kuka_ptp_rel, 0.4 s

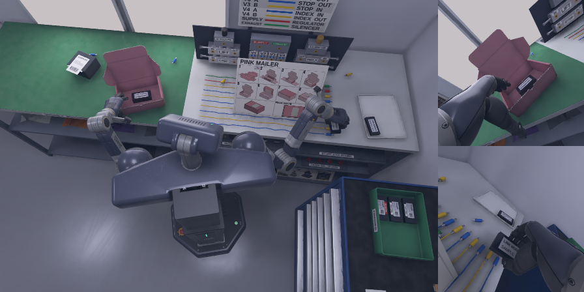R joints 82 45 -25 99 -10 -102 34, 241 -679 964, -2 -17 -99, -11 -98 17, 40, tips 15 21 124, 21 77 125, 4 76 125, -13 76 121, -28 73 109. L joints 49 34 -15 122 44 -104 -13, 448 310 990, 26 -6 -96, -94 20 -27, 96, tips 14 12 123, 21 -106 124, 4 -106 125, -12 -107 122, -28 -103 103. Torso joints 521. Base. Camera -283 -54 2140, 38 -5 -92, -15 -99 -1

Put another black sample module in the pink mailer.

R: PTP_REL {A1 0.06, A2 -0.01, A3 0.04, A4 -0.01, A5 0.06, A6 0.05, A7 -0.05}
R: GRIP(25.2)
L: PTP_REL {A1 0.01, A2 0.00, A3 0.01, A4 0.12, A5 0.02, A6 -0.07, A7 0.06}
SET_base({forward 21.9, left 117.4, turn_left -0.39})
